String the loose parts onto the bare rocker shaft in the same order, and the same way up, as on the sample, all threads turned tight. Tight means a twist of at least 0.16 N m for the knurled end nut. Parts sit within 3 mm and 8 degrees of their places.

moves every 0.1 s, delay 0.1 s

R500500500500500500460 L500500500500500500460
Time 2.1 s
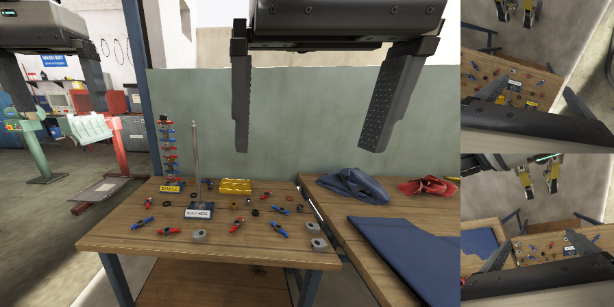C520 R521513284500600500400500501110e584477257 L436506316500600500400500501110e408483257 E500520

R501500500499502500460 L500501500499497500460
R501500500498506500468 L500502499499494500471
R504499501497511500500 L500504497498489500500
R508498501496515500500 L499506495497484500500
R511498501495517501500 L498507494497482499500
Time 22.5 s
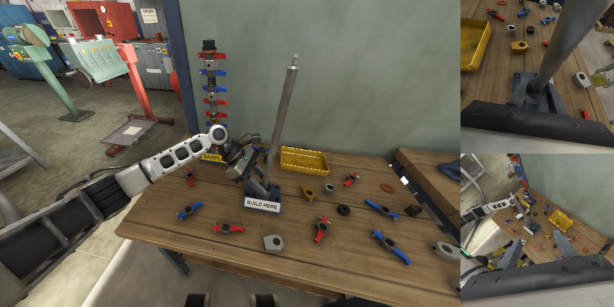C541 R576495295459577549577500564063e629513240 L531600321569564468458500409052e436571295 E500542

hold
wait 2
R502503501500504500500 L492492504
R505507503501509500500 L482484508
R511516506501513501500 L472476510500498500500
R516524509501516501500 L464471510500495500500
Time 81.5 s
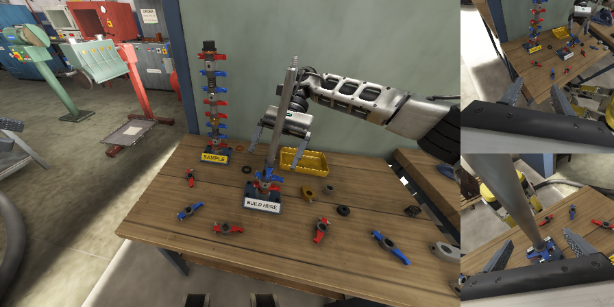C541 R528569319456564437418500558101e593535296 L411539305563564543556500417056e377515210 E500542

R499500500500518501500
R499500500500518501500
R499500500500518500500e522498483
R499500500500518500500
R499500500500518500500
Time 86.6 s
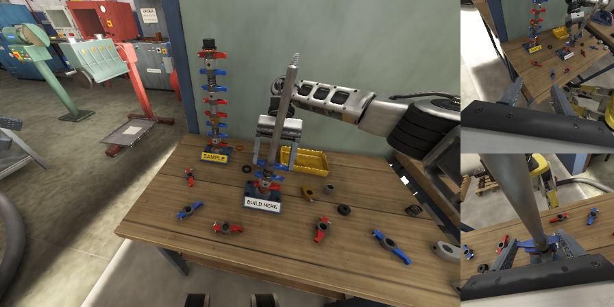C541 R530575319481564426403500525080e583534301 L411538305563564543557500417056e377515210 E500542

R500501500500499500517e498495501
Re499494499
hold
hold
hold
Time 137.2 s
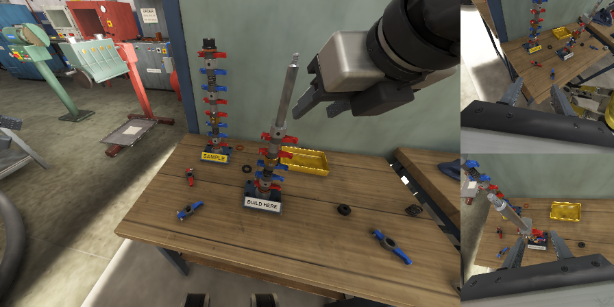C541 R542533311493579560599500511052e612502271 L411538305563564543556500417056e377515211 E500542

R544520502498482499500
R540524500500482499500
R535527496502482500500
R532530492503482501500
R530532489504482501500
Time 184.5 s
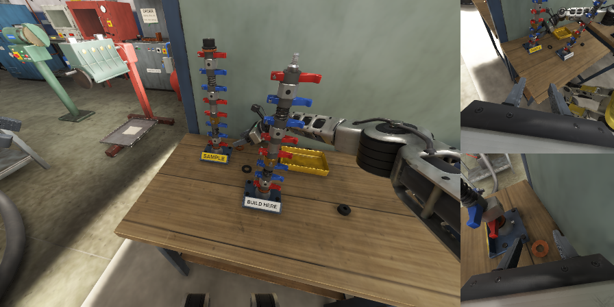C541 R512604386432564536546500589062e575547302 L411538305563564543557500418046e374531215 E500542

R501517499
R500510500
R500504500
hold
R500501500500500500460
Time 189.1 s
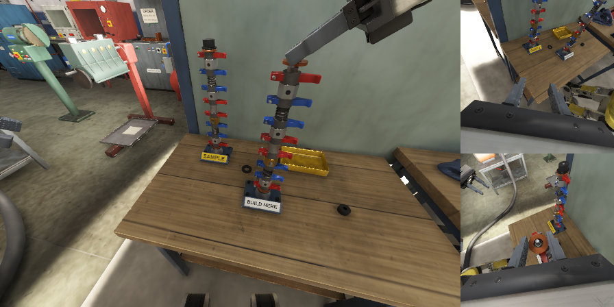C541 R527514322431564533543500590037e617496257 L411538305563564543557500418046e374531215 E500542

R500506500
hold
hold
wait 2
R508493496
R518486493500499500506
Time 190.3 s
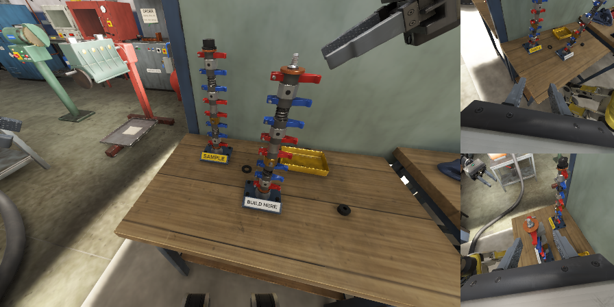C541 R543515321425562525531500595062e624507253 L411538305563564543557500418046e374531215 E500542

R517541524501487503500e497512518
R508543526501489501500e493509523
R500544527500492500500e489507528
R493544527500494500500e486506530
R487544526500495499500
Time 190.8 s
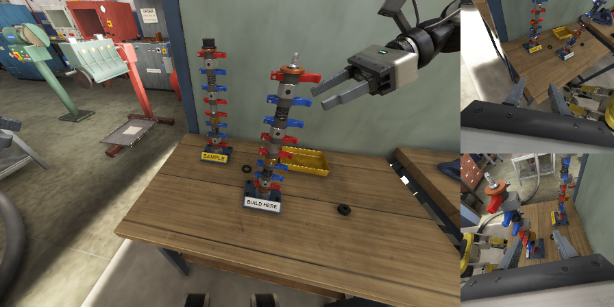C541 R551538334419558507509500600062e622513264 L411538305563564543557500418046e374531215 E500542

R482544524501496498500
R479544521
R477544518500498498500
R475544515500498498500e479511526
R473544512500499498500
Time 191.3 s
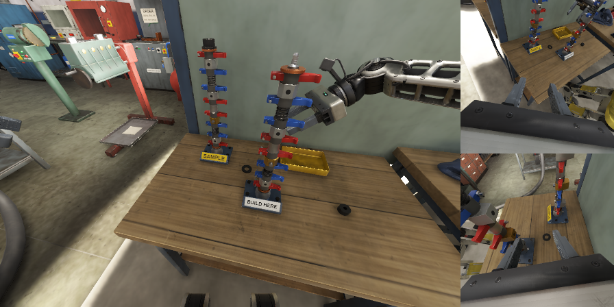C541 R541562346420560501501500600062e612520280 L411538305563564543557500418046e374531215 E500542

R473545509500499498500
R472545506501499498500
R472545505501499498500
R473544503500499498500
R475542502500498498500
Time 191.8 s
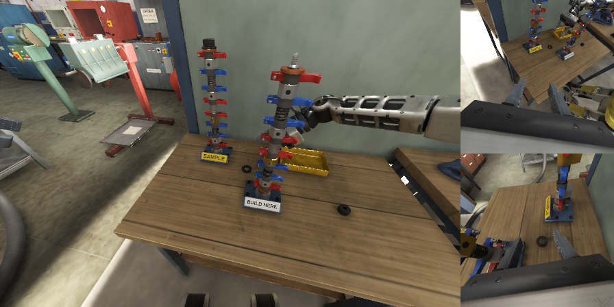C541 R526587351422563499498500600062e601530292 L411538305563564543557500418046e374531215 E500542

R481532501
R488521500
R495511500501500500500e494502503
Re497498502
R500499501
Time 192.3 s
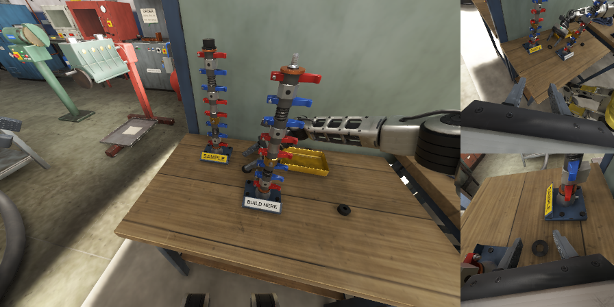C541 R517603352423564497496500600062e592538297 L411538305563564543557500418046e374531215 E500542

hold
hold
hold
R501509499
R501518498
R501521498
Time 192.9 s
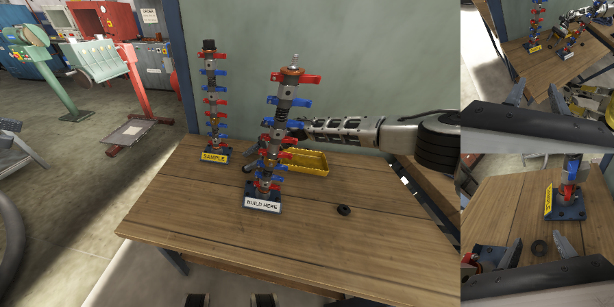C541 R517604352423564497496500600062e592538297 L411539305563564543557500418046e374531215 E500542

R501517499
R500510500
hold
hold
R500501500500500500460
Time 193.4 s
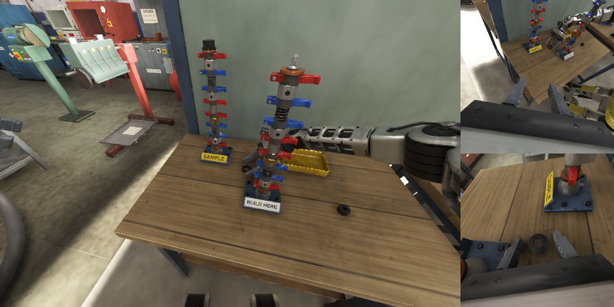C541 R517611351423564497496500600062e591543297 L411539306563564543557500418046e374531215 E500542

R500501500500500500460
R500501500500500500460
R500501501500500500490
R500499500500500499490
R500490500500500499490
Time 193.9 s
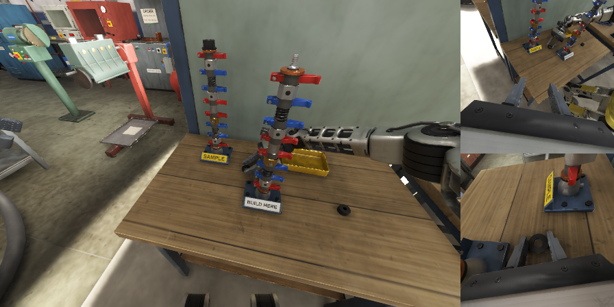C541 R517611351423564497496500600038e591543297 L411539305563564543557500418046e374531215 E500542

R500477500500501500500
R501463500500502500500
R501453500500503500500
R502448501500504500500
R503448502500505500500e510466492
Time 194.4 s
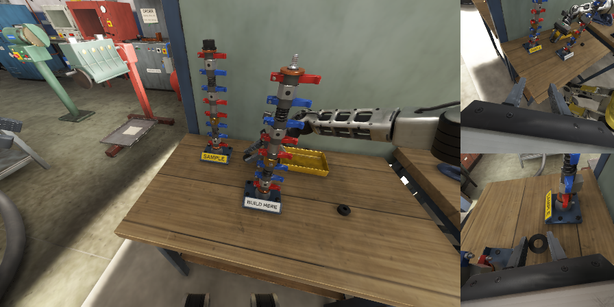C541 R518593351424565500500500600038e595534295 L411539305563564543557500418046e374531215 E500542

R504448504500507500500e508466491
R505449506500507500500e507470490
R507450508e503475492
R509450510e499480495
R511450510500498501500e496483497
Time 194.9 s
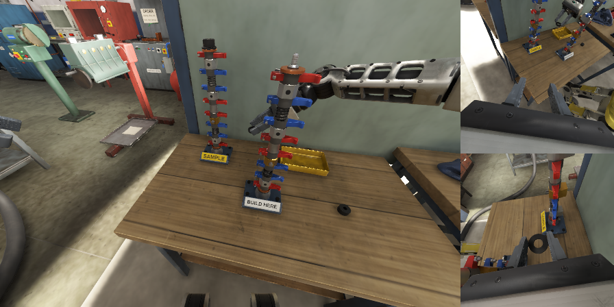C541 R521565354424565507509500600038e599516290 L411538306563564543557500417046e374531215 E500542

R512451506500496501500
R512451499500494501500
R511451493500494500500
R511452486500495500500
R510453481500495500500e504480487
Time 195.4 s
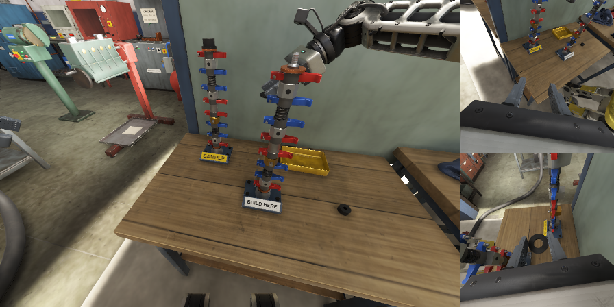C541 R527537354423564501501500600038e598507288 L411538305563564543557500418046e374531215 E500542

R508455476500496500500
R506457472499497500500
R505461467499497500500
R502465462500497500500
R497474458500497500500e515488476
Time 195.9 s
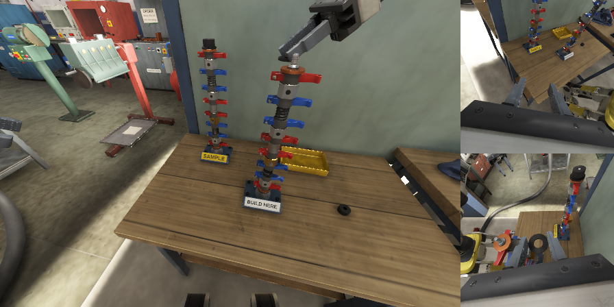C541 R531514339423564496494500600038e602498280 L411538305563564543556500417046e374531215 E500542

R494483458e515491476
R493493467
R493500478
R496502489
hold
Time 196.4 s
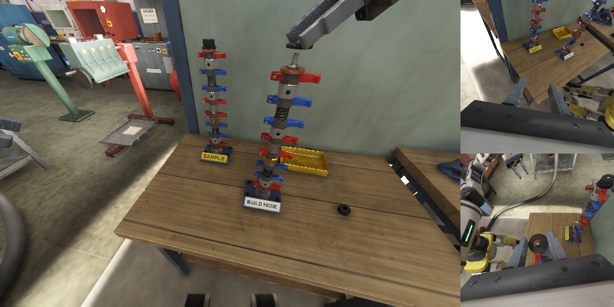C541 R527508321424564494492500600038e609495269 L411538305563564543557500418046e374531215 E500542

hold
hold
hold
R499507500
R499514500
R500516501
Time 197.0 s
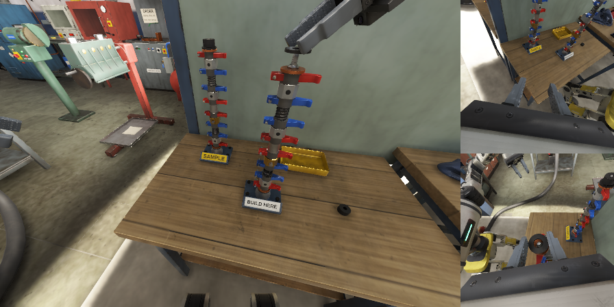C541 R527511321424564494492500600038e610495269 L411538305563564543557500418046e374531215 E500542

R500513500500500500518
R500508500
R500503500
R500501500
hold
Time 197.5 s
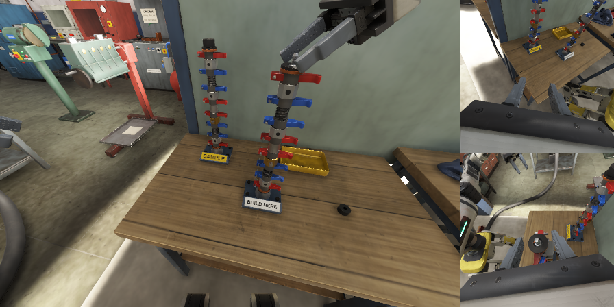C541 R527515321424564494492500600056e611498269 L411538305563564543557500418046e374531215 E500542

hold
R509493501
R519485502
R531481502501497497500e501495494
R539485501501494494500e498494496
R539504498501491491500e501500498
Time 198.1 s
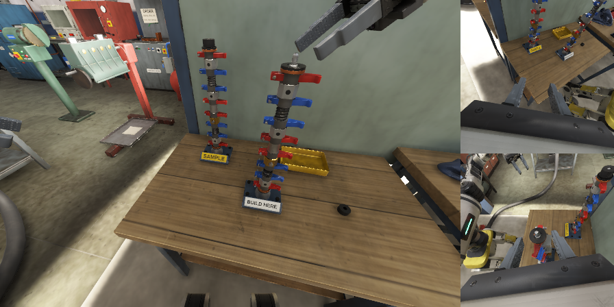C541 R535510322425565493491500600056e612497267 L411538305563564543557500418046e374531215 E500542

R537526495502489488497e504505500
R533540494502488487500
R529546493503487487500
R527548493504487487500
R526549493504488487500e509511495
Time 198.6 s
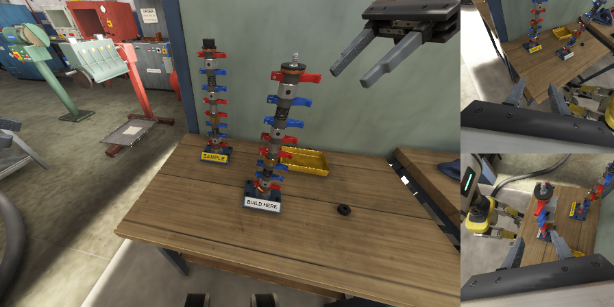C541 R554524319442580483471500596053e615500266 L411538305563564543557500418046e374531215 E500542

R525549493505488488500e509511494
R525548493506488488500e510512492
R525548493506488488500e510514492
R525547493507488489500e510515492
R525547493507488489500e510515491
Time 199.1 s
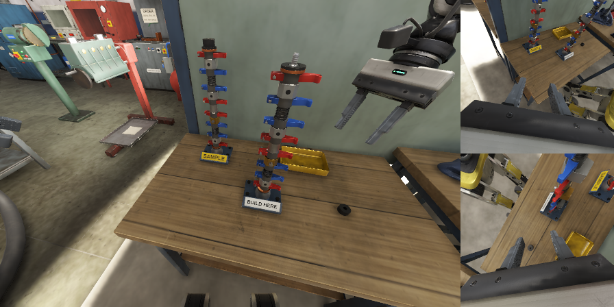C541 R568550315467592480449500586053e620508262 L411538305563564543557500418046e374531215 E500542

R525547492507488490500e511516488
R524547493508488491500e511521488
R523547493508489491500e511523487
R521547494508490492500e510524487
R519548495507491493500e509523487
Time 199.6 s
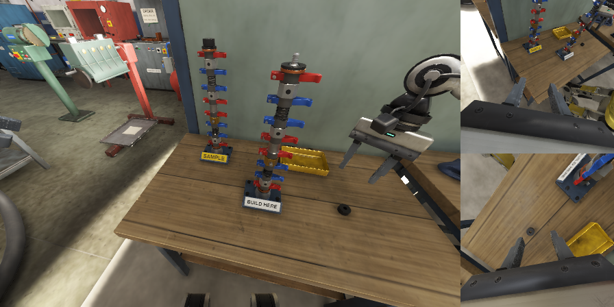C541 R581577311488599489431500572053e626518256 L411538305563564543557500418046e374531215 E500542

R515549495507492494500
R511546496506493495500
R506535498504495496500e502512498
R502523500502497498500e500509502
R501512500
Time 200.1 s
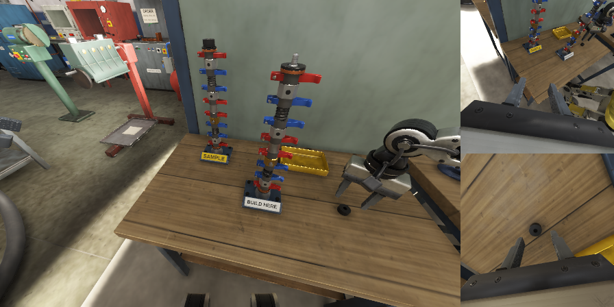C541 R589601308499600499421500562053e629528252 L411538305563564543557500418046e374531215 E500542

R500503500501500500500
R500500500
hold
R500501500
R500508498
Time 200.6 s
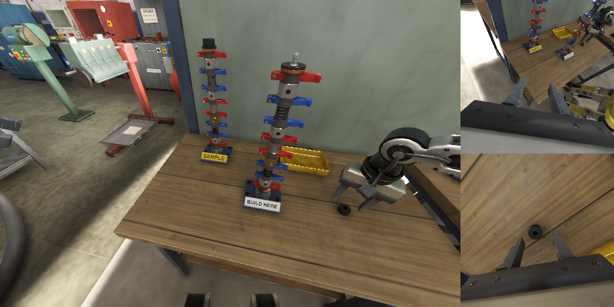C541 R589604308500600500421500561053e629529252 L411538305563564543557500418046e374531215 E500542

R500515496
R500517497
R500515499
R500509500
hold
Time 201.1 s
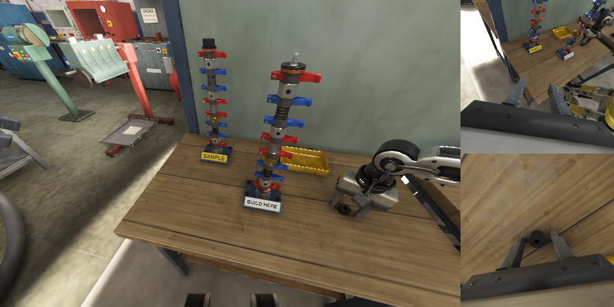C541 R589611307500600500421500561053e629530253 L411538305563564543557500418046e374531215 E500542

hold
R500499500500500500460
R500500500500500500460
R500500500500500500460
R500500500500500500490
R500498500500500500490
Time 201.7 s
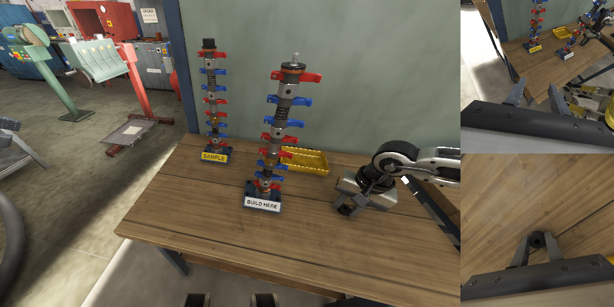C541 R589612307500600500421500561031e629530253 L411538305563564543557500418046e374531215 E500542

R500488500500499500490
R499475500500498500500
R497460501500496500500
R495451501500494500500
R492447502500492500500
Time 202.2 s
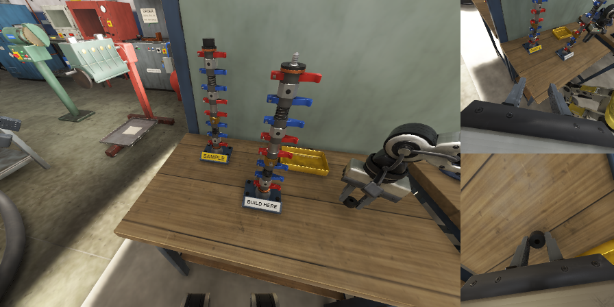C541 R588598308500600500418499557031e629529251 L411538305563564543557500418046e374531215 E500542

R488447503499490500500e497484506
R484448504499488499500
R481450505500487499500
R478451506500485500500
R477452506500483500500
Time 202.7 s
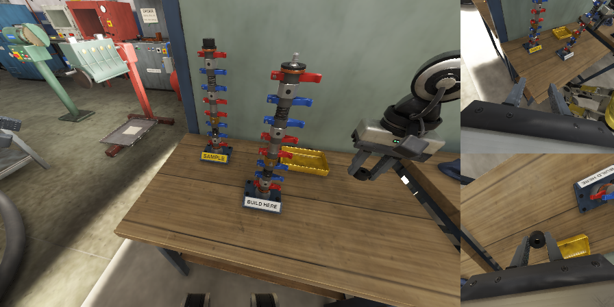C541 R580570310500600500408500538031e627521254 L411538306563564543557500418046e374531215 E500542

R475453506500483500500e485475520
R475453507500483500500e482471519
R475452506500482500500
R475452505500482500500
R475453505500482500500
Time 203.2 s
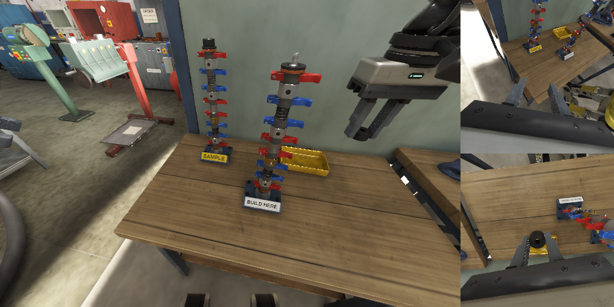C541 R566543313500600500400500505031e619507265 L411538305563564543557500418046e374531215 E500542

R474453506500482500500
R474453505500482500500e471469511
R473454505500482500500e468466507
R469456506500483500500e465471510
R464462508500484500500e461477514
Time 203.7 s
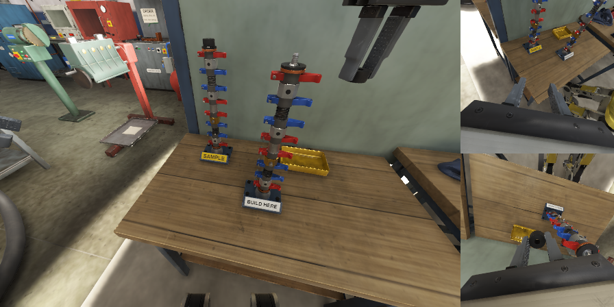C541 R552517316500600500404500471031e604492272 L411538306563564543557500418046e374531215 E500542

R458476509500486500500e460484516
R455489510500488500500e461490516
R464499508500492500500
R476504505501496500500
R489504503
